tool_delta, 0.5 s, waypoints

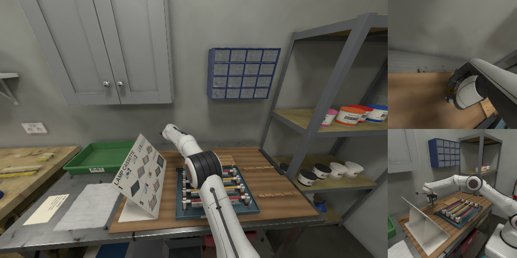R -74 630 800, 0 100 2, 59 -2 81, 17, tips 22 48 176, 34 86 178, 8 86 177, -14 61 80, -31 60 72. Base. Head -5 28. Camera 680, 0 46 89, 100 0 0

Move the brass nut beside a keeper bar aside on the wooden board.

R500499515500500500485t501512497i499496499m500494498r500500500l501500500 B500500500
